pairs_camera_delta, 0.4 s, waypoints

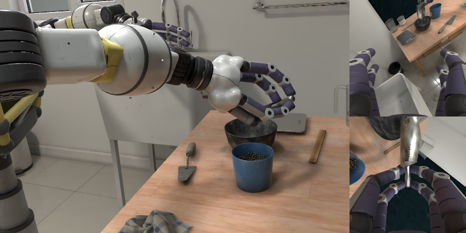R 296 -41 1075, 91 27 33, 14 -92 36, 8, tips 30 -16 232, 29 17 234, -29 20 234, -29 -20 234. L -36 -266 1626, 73 59 -35, -69 62 -37, 202, tips 29 117 235, 29 -117 235, -29 -117 235, -29 117 234. Camera 583, -10 -93 -36

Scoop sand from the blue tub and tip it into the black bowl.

R: position x=-6 y=-29 z=+28 rotation rx=-15.4 ry=-1.3 rz=-7.4 grip=-8 thumb thumb_x=+0 thumb_y=+24 thumb_z=-12 index index_x=+0 index_y=-37 index_z=-19 middle middle_x=+0 middle_y=-40 middle_z=-20 ring ring_x=+0 ring_y=+41 ring_z=-21 | L: position x=+0 y=+0 z=+0 rotation rx=-0.1 ry=+0.1 rz=+0.0 index index_x=+0 index_y=+0 index_z=+0 middle middle_x=+0 middle_y=+0 middle_z=+0
